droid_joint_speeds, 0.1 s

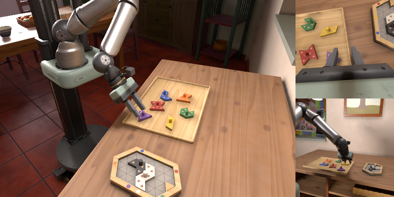R joints 136 -57 114 129 121 62 64, 556 -25 85, 61 19 -77, 30 -95 0, 36. Torso joints 480. Base. Camera 1028 -481 593, -56 60 -57, 73 68 0

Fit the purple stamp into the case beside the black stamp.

[-0.19, 0.00, 0.10, 0.33, 0.21, 0.20, -0.39, 0.68, 0.000, 0.000, 0.000, 0.00]
